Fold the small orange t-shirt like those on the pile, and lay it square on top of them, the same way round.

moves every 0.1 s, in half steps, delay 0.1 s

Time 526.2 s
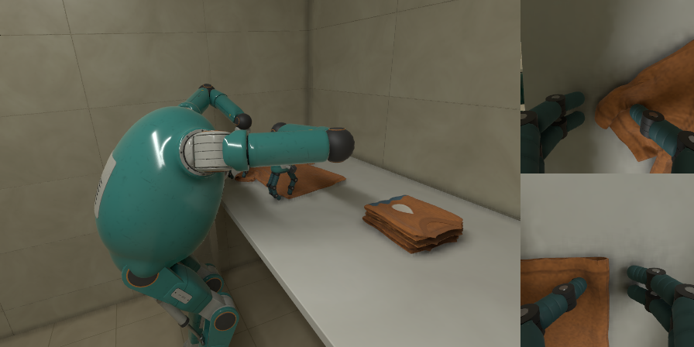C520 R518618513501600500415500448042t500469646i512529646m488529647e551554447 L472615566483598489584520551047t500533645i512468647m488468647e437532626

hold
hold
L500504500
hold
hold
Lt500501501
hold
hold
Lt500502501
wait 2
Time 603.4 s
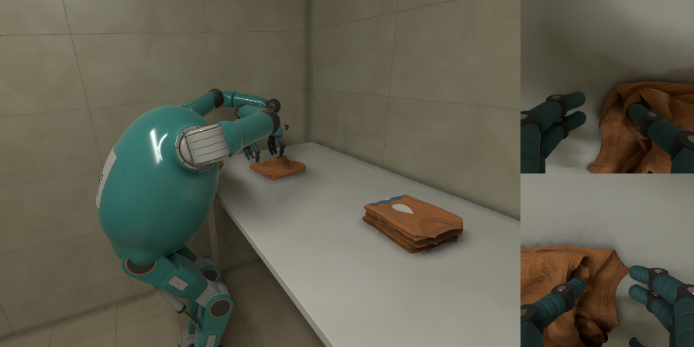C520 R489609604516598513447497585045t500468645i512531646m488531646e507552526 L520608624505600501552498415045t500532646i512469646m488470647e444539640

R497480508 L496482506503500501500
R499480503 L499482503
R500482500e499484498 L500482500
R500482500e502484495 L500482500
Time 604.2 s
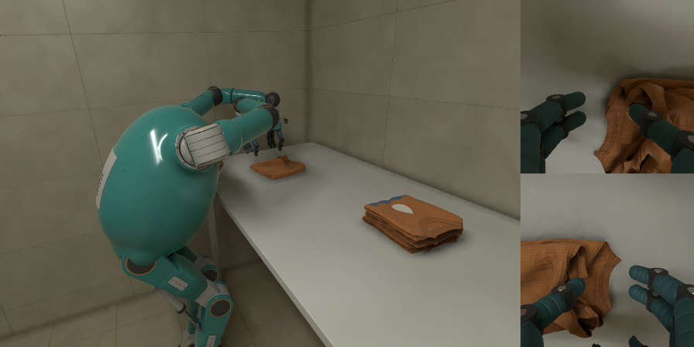C520 R488600605515598515447495585045t500468645i512531646m488531646e506547526 L519600625505600502553499415045t500532646i512469646m488470647e443537640

R502484499 L500484500
R500484500 L500484500
R500484500 L502484499
R501486497 L502486499
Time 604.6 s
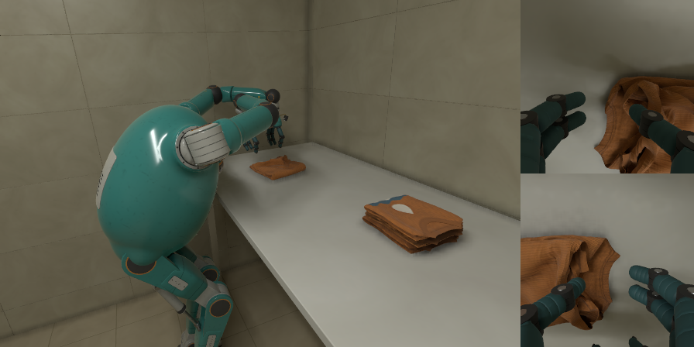C520 R489597605515598515447495585045t500468645i512531646m488531646e506545526 L519597625505600502553499415045t500532646i512469646m488470647e443535639

R501488497501500502500 L501488497
hold
hold
hold
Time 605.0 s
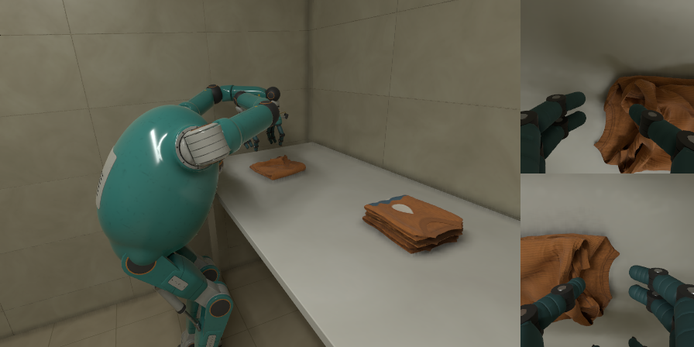C520 R489595604515598515447494585045t500468645i512531646m488531646e507544526 L519595624505600502552499415045t500532646i512469646m488470647e443534639

R504500494t500508500i500492500m500492500 L502500493501500502500t500492500i500508500m500508500
R510500487t500512500i500488500m500488500 L507500484t500488500i500512500m500512500
R514500482t500512500i500488500m500488500 L512502480t500488500i500512500m500512500
R514502480 L511502479t500495500i500504500m500504500
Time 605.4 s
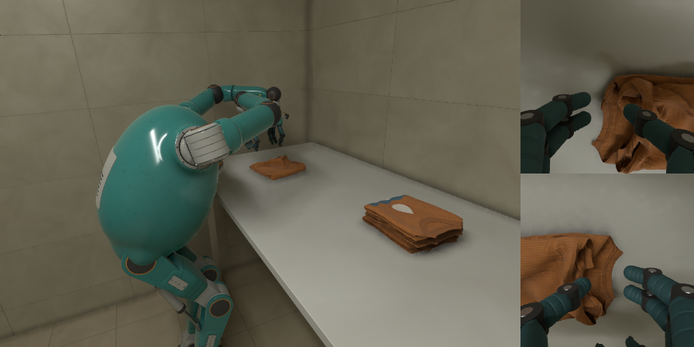C520 R490595603515598515447494585029t500476645i512523647m488523647e508544525 L520595622504600503553500415029t500524646i512477647m488477647e445534639

R515502479t500506498i500495499m500495499 L512502476503500501500t500493498i500505499m500506499
R515502477t500503500i500497500m500497500 L513502473t500497500i500503500m500504500
R518504476t500505499i500497499m500496499 L512504471t500494498i500505499m500505499
R520504475499500498500t500512496i500491497m500490497 L514506471501500502500t500486494i500511496m500511496e521492488
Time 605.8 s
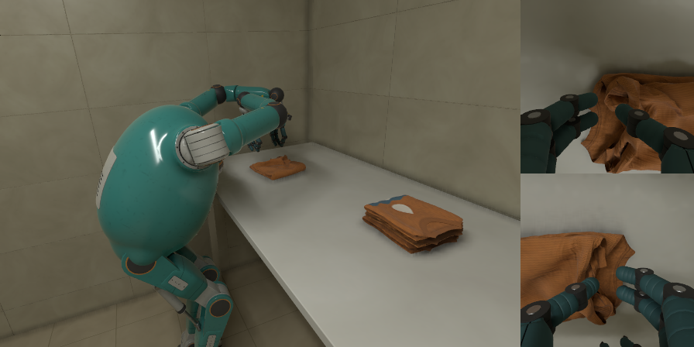C520 R493595598514598515447494585016t500483645i512517646m488517646e514545521 L523595617504600504553501415017t500517645i512483646m488484646e449534637

R520506473t500501500i500499500m500499500e525498477 L516506470503502501500t500499500i500501500m500502500e526494485
R519506471t500506498i500494499m500495499 L516504470t500494498i500505498m500506498
R519506471t500494503i500502502m500503502 L515506468503500501500t500507504i500497502m500496502
R521510470 L515510468i500498502
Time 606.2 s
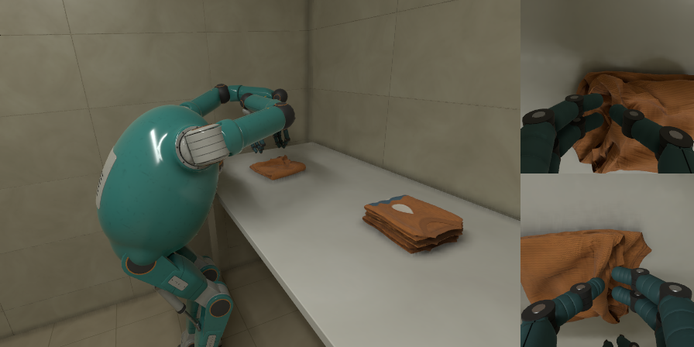C520 R497597592515598515447495585005t500490643i512512645m488511645e519545516 L526596610503600505552503415004t500510643i512488645m488490645e454534634

R523508470 L517508466
R522510468 L518510465
R522512468m500501500 L520512464
R524512467i500501500 L520514462501500502500
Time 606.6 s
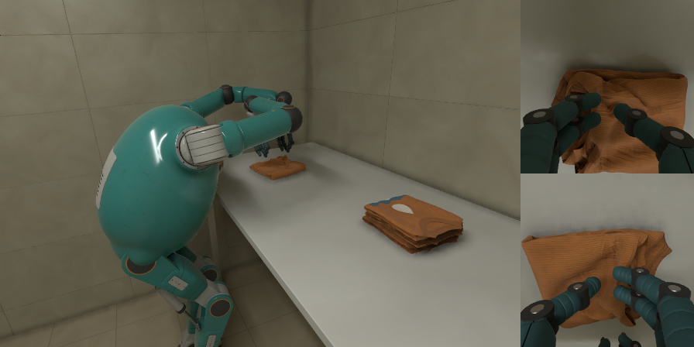C520 R502599585515598515447495585012t500484646i512514646m488514646e525547510 L530599602502600506552504415013t500516646i512485647m488486646e460535631

R524514467499500503500 L518516465
R521516470 L517516467
R516518474 L515518473502500499500
R514520480 L512520476
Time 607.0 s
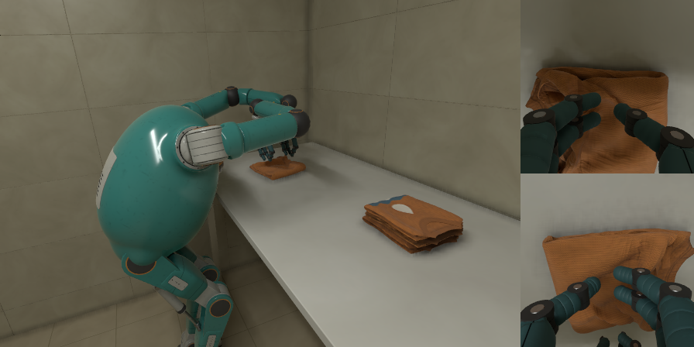C520 R507602578514598515447495585013t500484646i512515646m488514646e531549503 L534602595501600506552505415013t500516646i512485647m488486646e467537627

R511520485 L509520484
R506522489 L506522489
R503524492e505506491 L505524491
R504526494 L503526492
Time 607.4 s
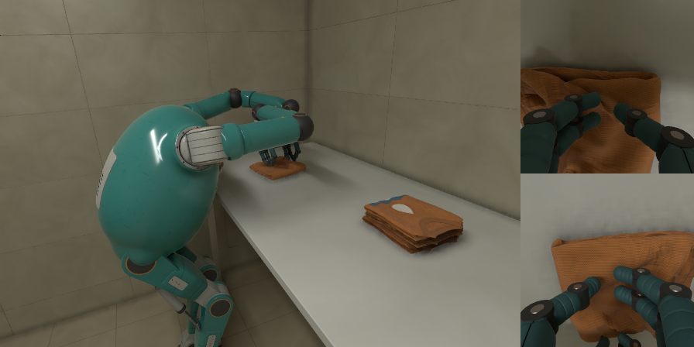C520 R508607575514598515447495585013t500484646i512515646m488514646e533552499 L536607591501600507552505415013t500516646i512485647m488486646e470539624

R505526496 L504526494
R503526497 L503526497e507506495
R501524497 L502524499
R500520500 L500520500
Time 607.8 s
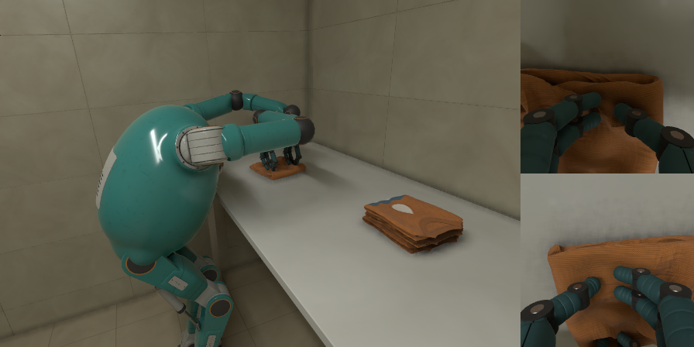C520 R509612574514598515447495585013t500484646i512515646m488514646e534554498 L536613590501600507552505415013t500516646i512485647m488486646e472541623

R500514500 L499514498
hold
R500500500 L500502500
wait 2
R497500503t500496500i500505500m500505500 L497502503t500505500i500495500m500495501
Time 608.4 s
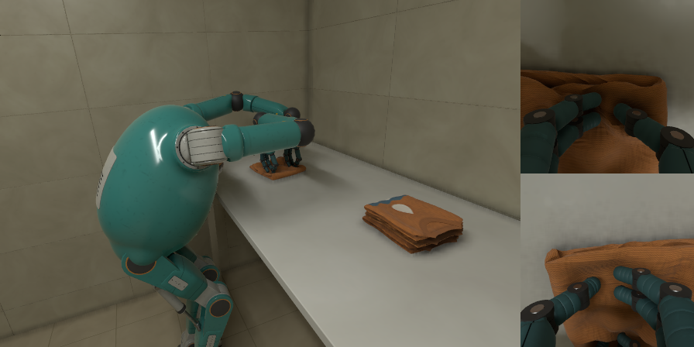C520 R509615573514598515447495585013t500484646i512515646m488514646e534556498 L536615590502600507552505415013t500516646i512486647m488486646e472542623

R496500506t500487500i500513500m500513500 L497500508t500515500i500485500m500485501
R495500509t500480500i500522500m500521500 L497500508t500526499i500474499m500473500
R495500509498500501500t500473500i500528500m500526500 L497502508t500535497i500464497m500464497
R497500508t500470499i500535498m500528500 L495502509t500540495i500458495m500458494
